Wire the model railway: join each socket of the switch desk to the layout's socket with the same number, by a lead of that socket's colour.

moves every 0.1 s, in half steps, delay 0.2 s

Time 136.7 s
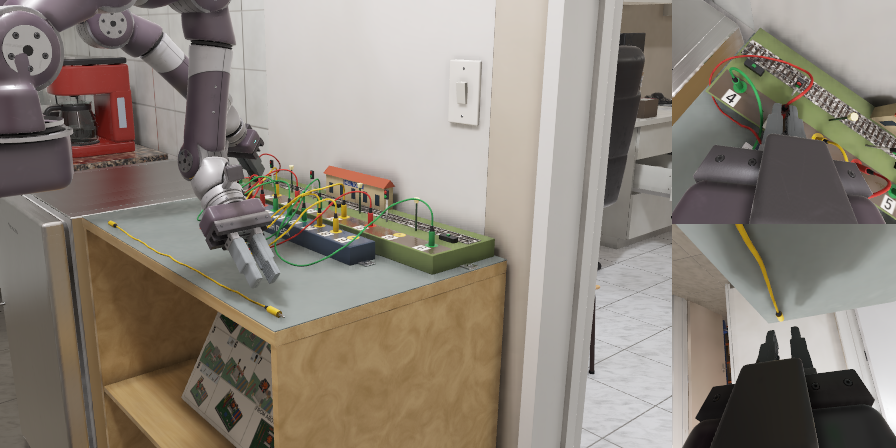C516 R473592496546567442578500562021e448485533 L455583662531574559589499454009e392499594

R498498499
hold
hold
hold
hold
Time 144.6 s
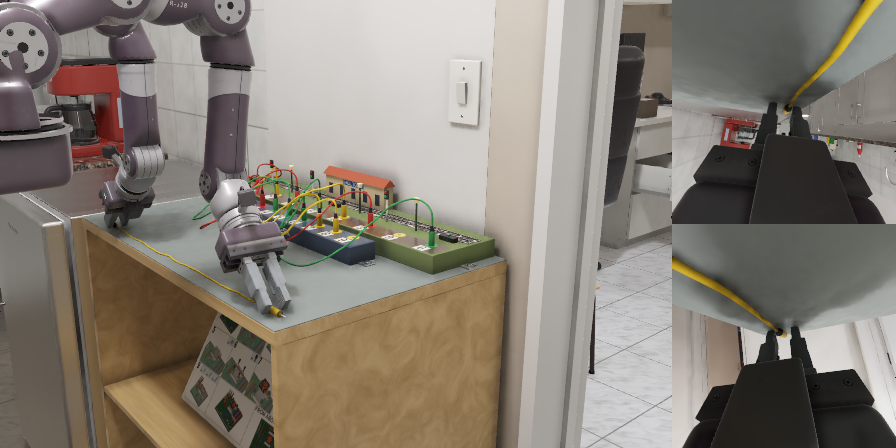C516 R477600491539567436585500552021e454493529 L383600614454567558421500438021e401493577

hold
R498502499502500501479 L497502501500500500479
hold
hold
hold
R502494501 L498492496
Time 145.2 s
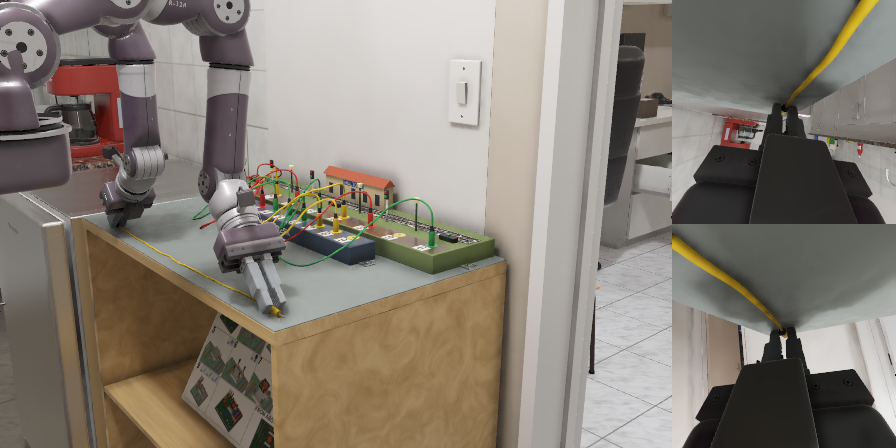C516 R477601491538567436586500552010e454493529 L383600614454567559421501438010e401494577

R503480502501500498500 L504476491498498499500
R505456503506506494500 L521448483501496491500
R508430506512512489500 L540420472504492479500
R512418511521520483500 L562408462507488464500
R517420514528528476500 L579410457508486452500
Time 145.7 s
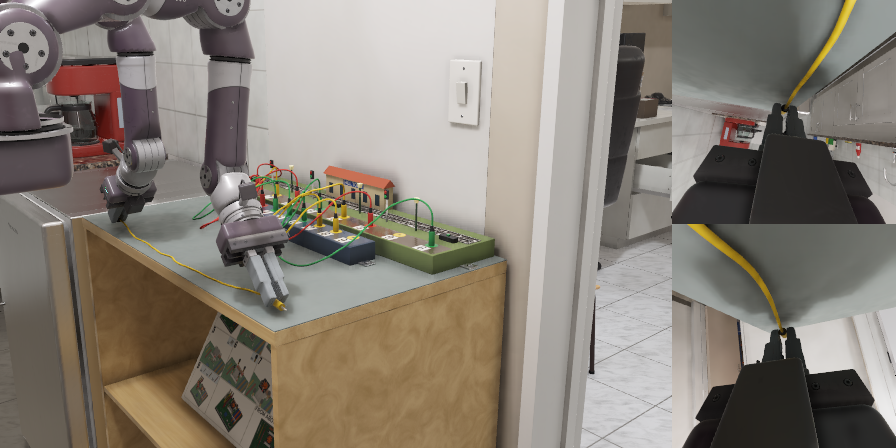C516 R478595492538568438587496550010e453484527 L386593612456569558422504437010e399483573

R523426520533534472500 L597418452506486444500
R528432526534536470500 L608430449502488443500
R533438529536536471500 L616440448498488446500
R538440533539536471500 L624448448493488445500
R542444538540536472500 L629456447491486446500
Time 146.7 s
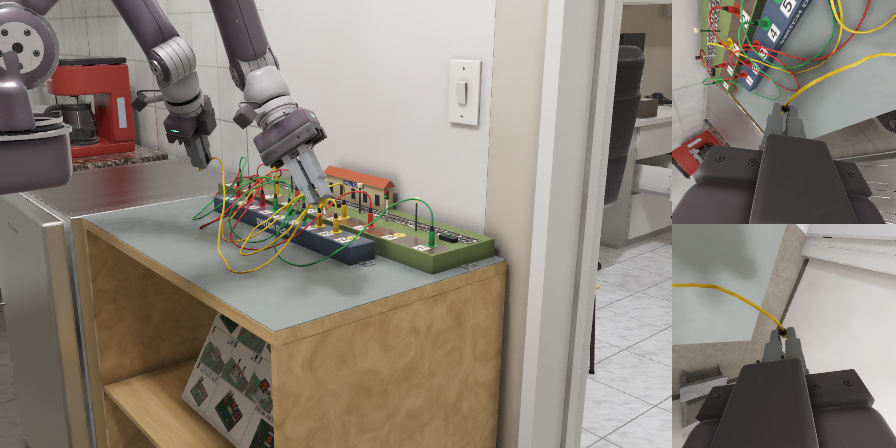C516 R497562508544581462578444471010e443453513 L443563586513586550471551419010e391461556

R561464557548536474500 L632500446474478452500
R562468558550536476500 L635508445471476450500
R561472557552536477500 L633518444467474449500
R556476554550534478500 L626528447463472447500
R552480552551534481500 L615538454464472450500
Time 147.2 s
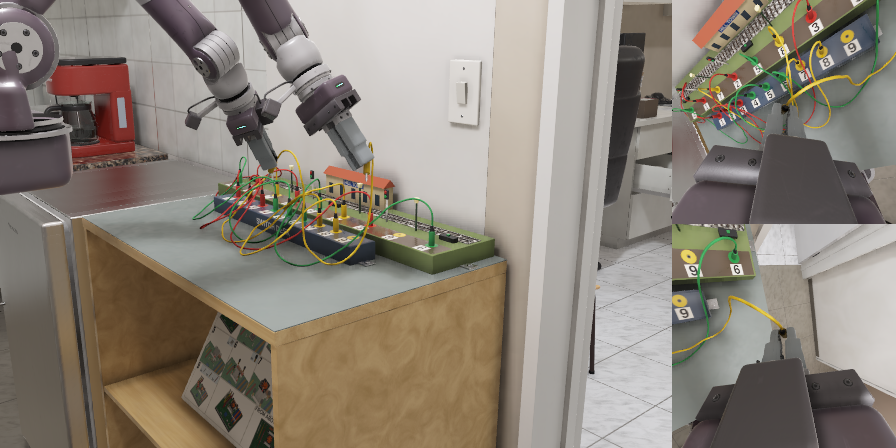C516 R514552523554582481546452425010e444453511 L478563572539585536508536407010e401473553

R547486548553532482500 L593546461467476459500
R542492545550530483500 L570554470475484469500
R537496542542524487500 L548558479484492480500
R528502533533518491500 L530554487
R519506522519510493500 L516542494
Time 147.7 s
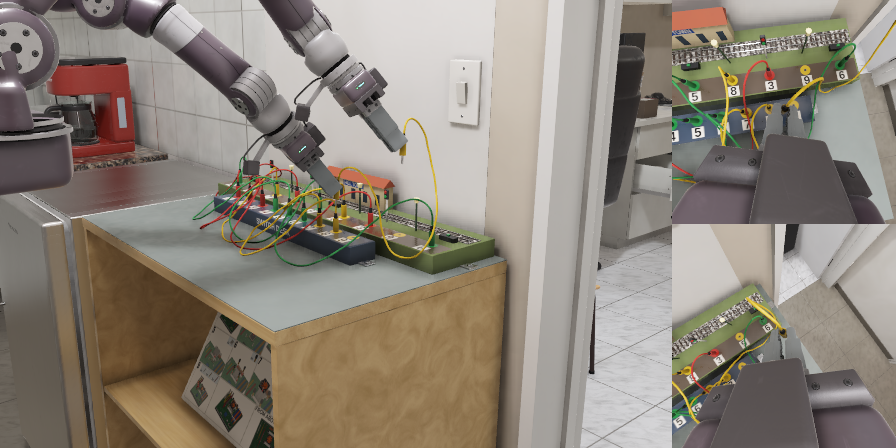C516 R528549536564577499513488402010e447458511 L503575562560576525535503406010e409497551

R509504511509504497500 L505524496499500497500
L498510499
R496498499500500500500
hold
L497498501
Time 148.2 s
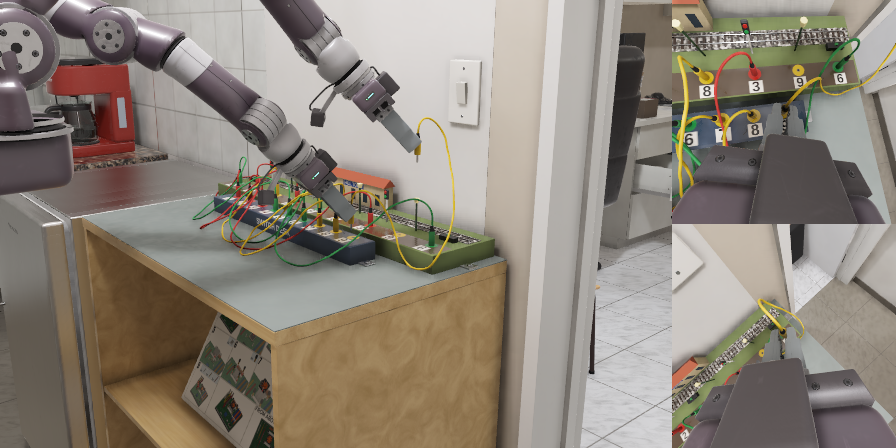C516 R532550540567574504506501400010e448461512 L506583560562574524536500407010e410504551

hold
L498500499
L501504498
L502506497
L501508498
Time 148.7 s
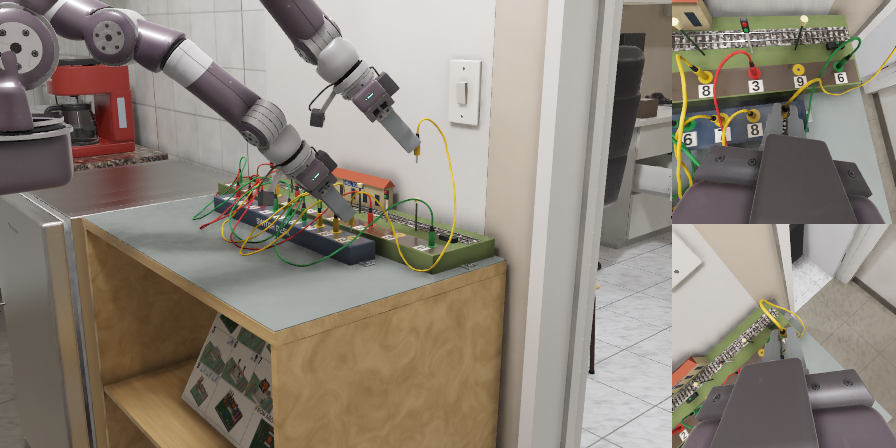C516 R532550540567574504506500400010e448461512 L507584560562574524536500407010e411505550

L500508500
L498508499
L497508501
L497506501
L496504499
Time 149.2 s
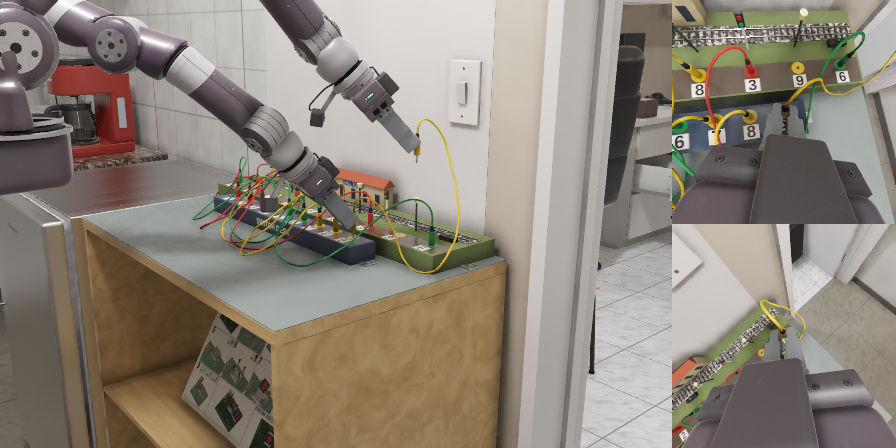C516 R532550540567574504506500400010e448461512 L508586560562574524536500407010e412508550

L496502499
hold
hold
L496508499
L494516501499500502500
L493520500
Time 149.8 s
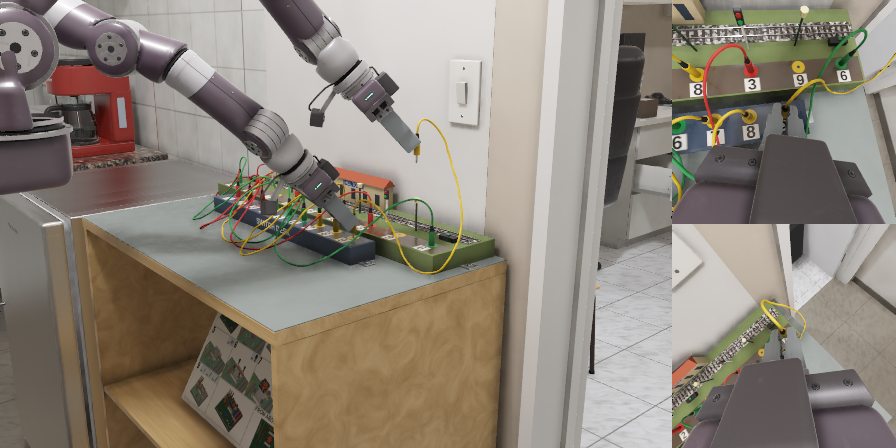C516 R532550540567574504506500400010e448461512 L507587560563574524536500407010e411509550

L493520500498500503500
L492524502
L492524502
L490520501
hold
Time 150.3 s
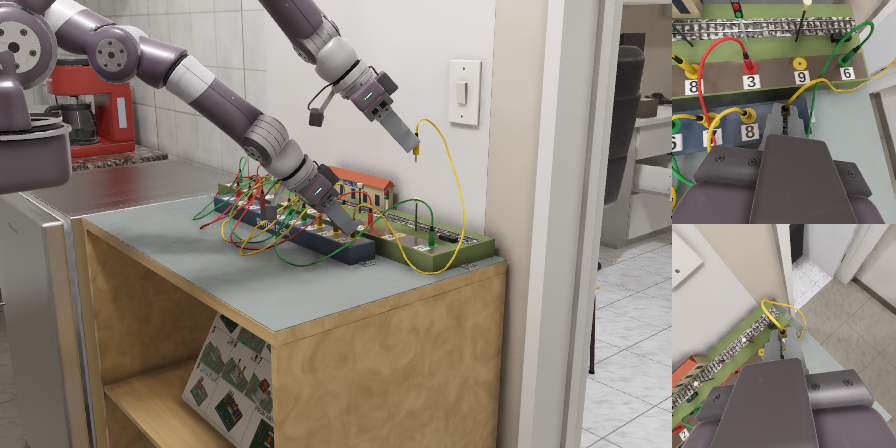C516 R532550540567574504506500400010e448461512 L507590560563574524536500407010e412512550

hold
L493514500
L494508501499500502500
L496504499
L496498499501500503511
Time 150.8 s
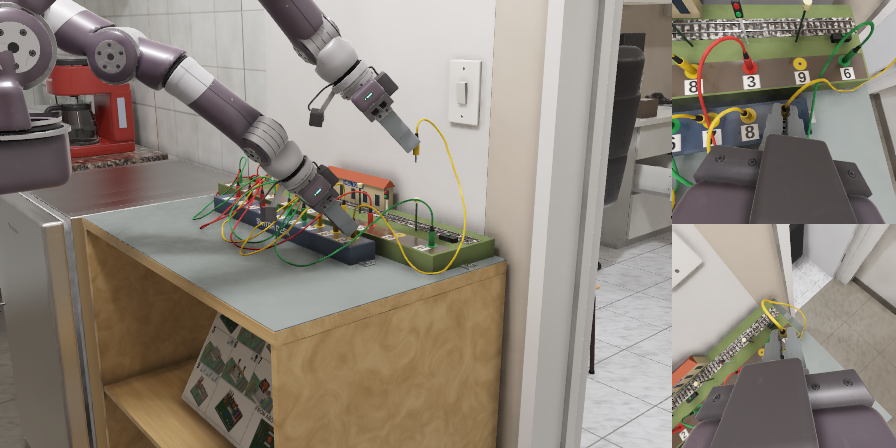C516 R532550540567574504506500400010e448461512 L507590560563574524536500407010e411512550

R497496501
L498496499
hold
L494492501
L486480500
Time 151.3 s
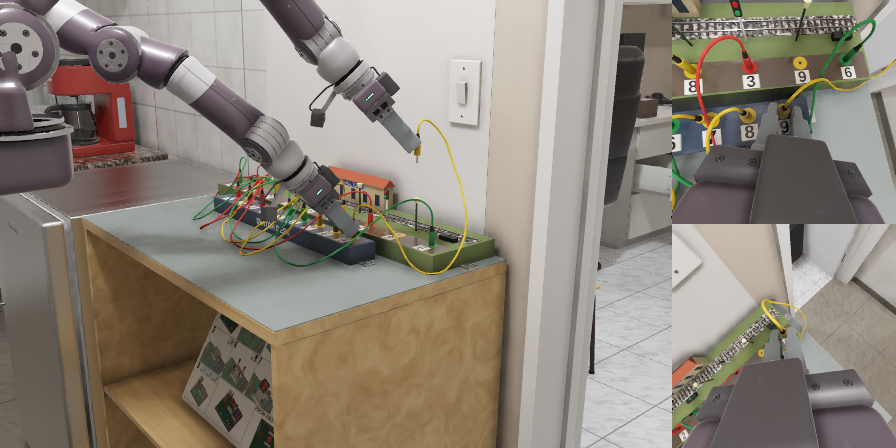C516 R532550540567574504506500400010e448461512 L508590559562574524536500407021e412511550

L473464501
L451438508
L430418518500498500500
L410414534500494500500
R495498504 L397424549502490501500
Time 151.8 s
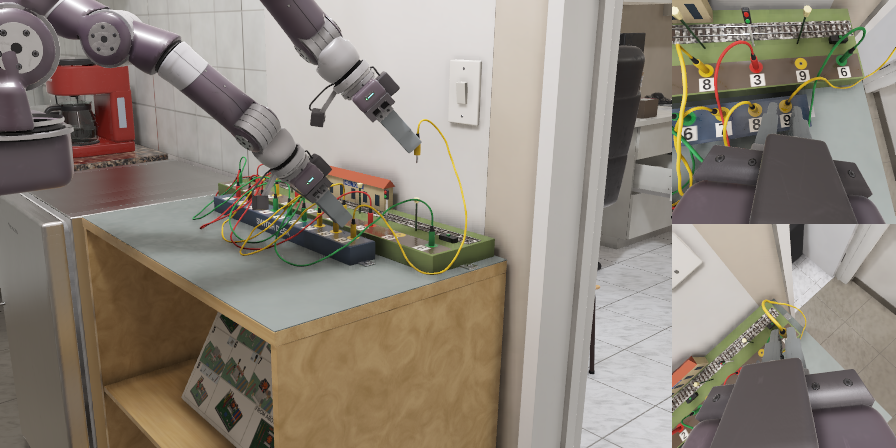C516 R532550540566575504506500400010e448461512 L501580561563574524536500407021e404497551

R492502519500496500500 L392436565502486501500
R490508537498490499500e502508508 L390446576502482501500e421432524
R487524563499486497500 L387456583501476503500
R483544580501484498500 L386464588501470503500
R482568574500486500500e513558542 L389472592502466501500
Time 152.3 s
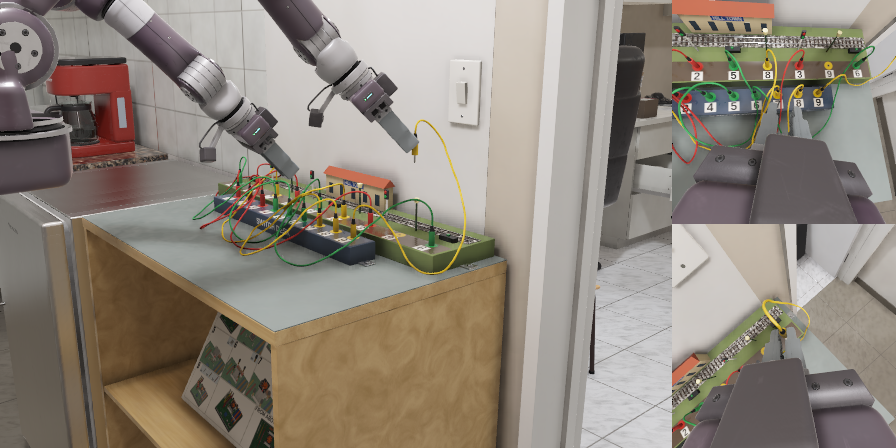C516 R531552545566574507511499401010e448464515 L474563576560574531546500411021e381477557

R487584559500488500500e515568539 L389476594502462501500
R491590539 L395482593499462502500
R494588523503496499500 L402486589499464502500
R495576511 L414488579500470500500
R495564504 L427492567500480500500
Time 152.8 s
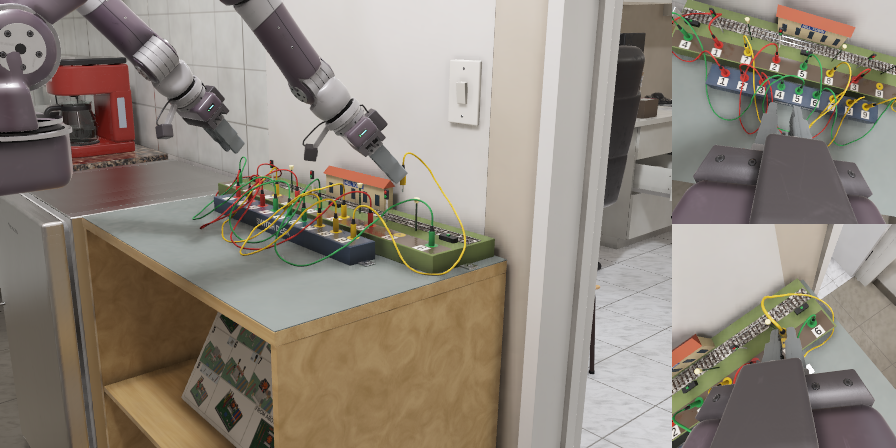C516 R528572561565575512520499402010e451482524 L446556600548574547570500429021e366468562

R497546501 L449494548500488500500
R498528499 L470498528
R498512499 L485498512
L493498503
hold
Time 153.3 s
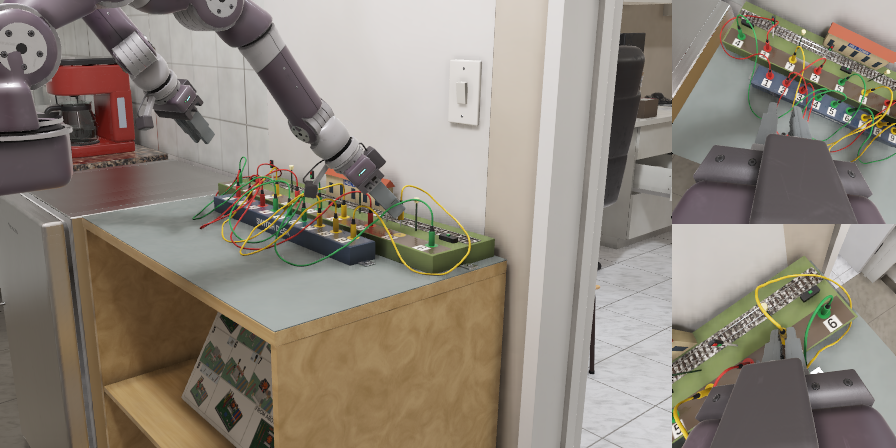C516 R528585562565574513520500402010e452492525 L433555613542574552578499438021e364462566

hold
R496502499
R494508501
R494510501
R497508501
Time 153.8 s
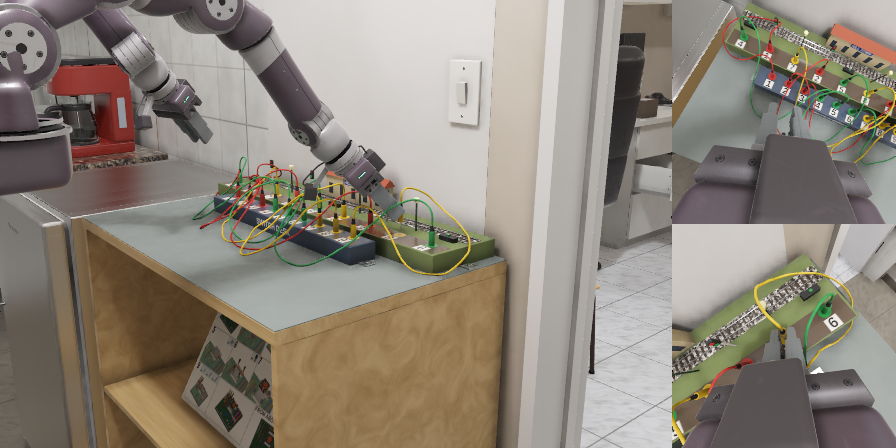C516 R528586562565574513520500402010e452493525 L433555613542574552579500438021e364462566

R498508499
R498508499
R497508498
R498506499
hold
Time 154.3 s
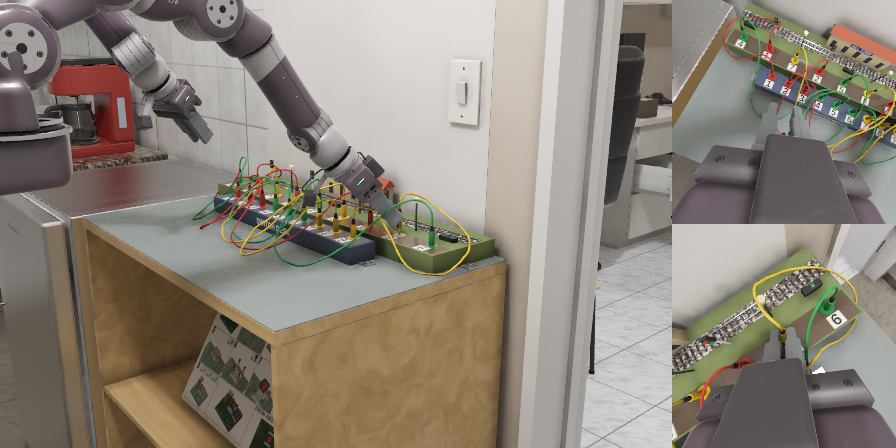C516 R527589563565574514520500402010e452495526 L433555613542574552579500438021e364462566

hold
hold
R497510498
R497516498
R495522497499500504500
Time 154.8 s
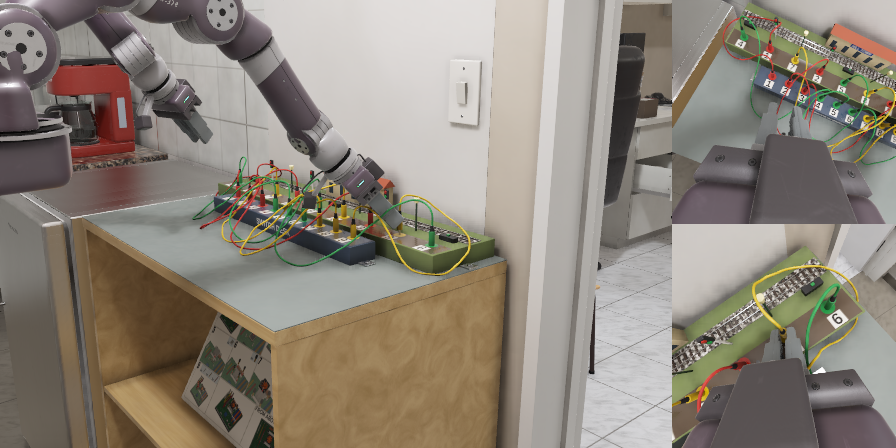C516 R528589563566574514520500402010e452496526 L433555613542574552579500438021e364462566

R496524495
R494528494
R494528494
R493528493
R493526493497500508500
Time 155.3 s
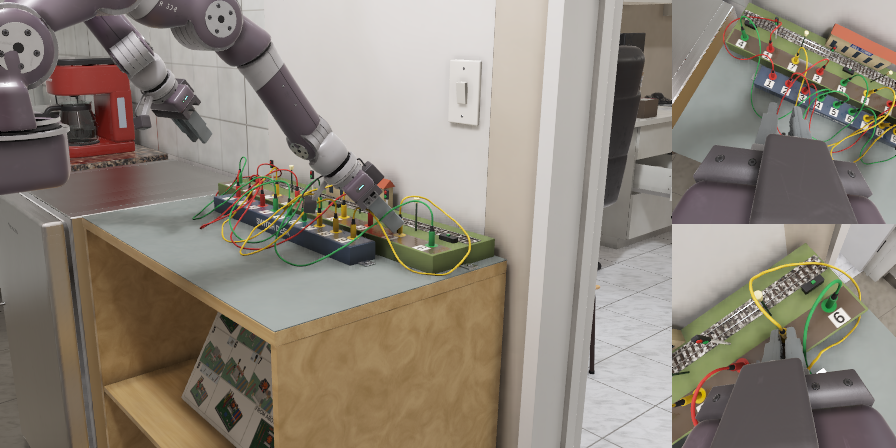C516 R528591563567573514520500402010e452498526 L432555613542574552579499438021e365462566

hold
hold
R494526494
R494528494
R494528494
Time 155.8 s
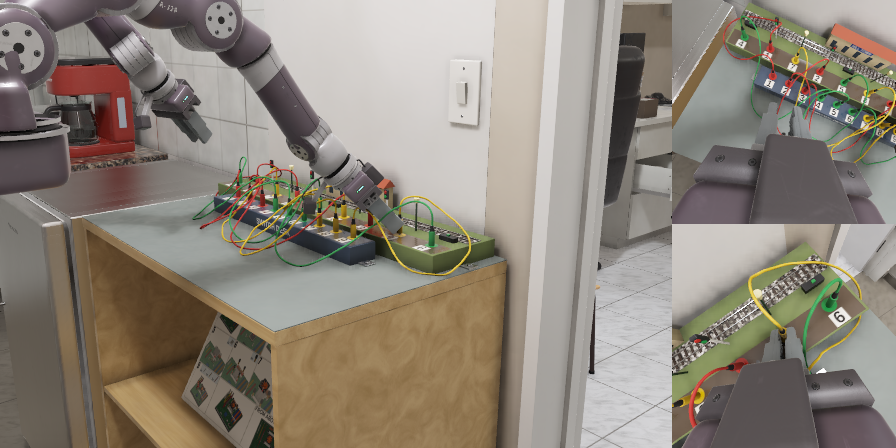C516 R528591563566574514520500402010e452499526 L432555613542574552579499438021e365462566

R493524493
hold
hold
hold
R493516496499500504500
R495510497
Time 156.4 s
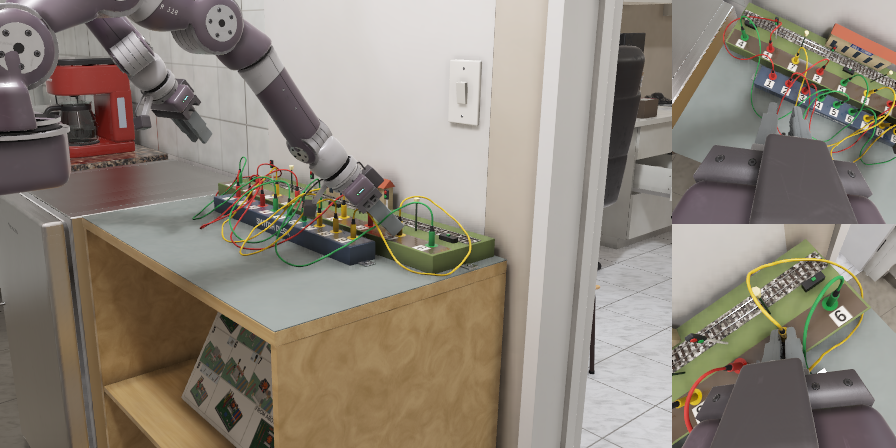C516 R528592563566574514520500402010e452499526 L432555613542574552579499438021e365462566

R497504498499500502500
R497498498499498502511
R497496498
hold
hold
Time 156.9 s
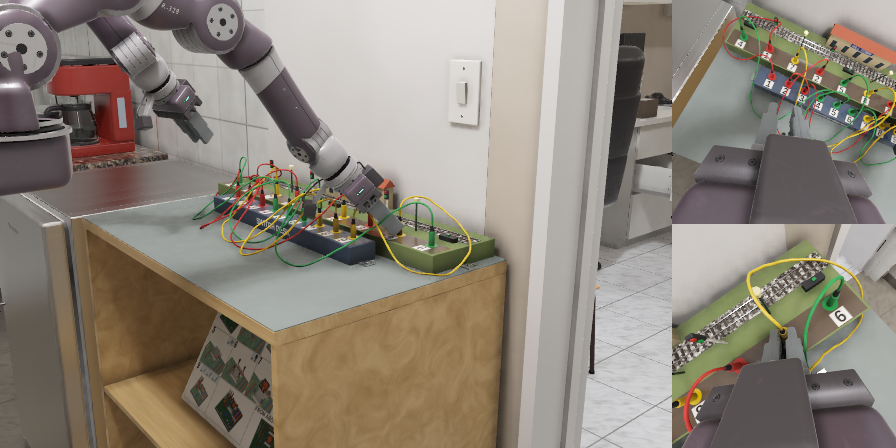C516 R527592563566574514521500402021e452499526 L433555613542574552579500438021e364462566

R497496498
R489482495
R478464493
R458434487
R439412476
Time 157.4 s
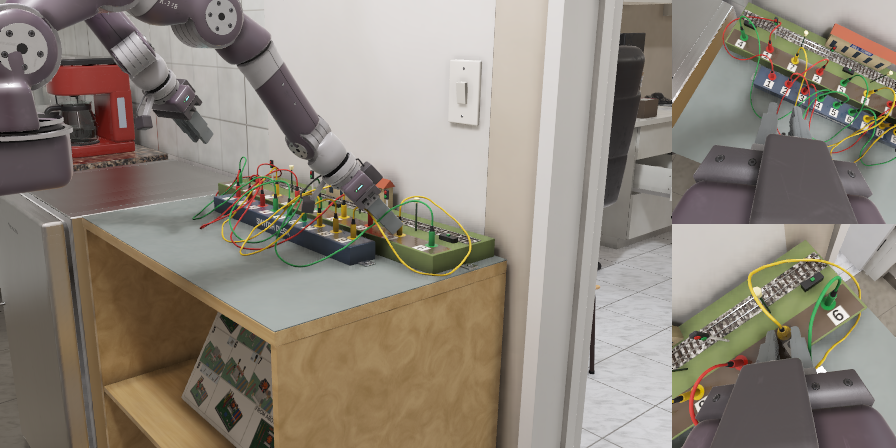C516 R525589562566574514521500402021e450494525 L433555613542574552579500438021e364462566

R425402465
R418410457497500501500e443396467 Le503502499
R413422447
R411436439
R415450429499502502500
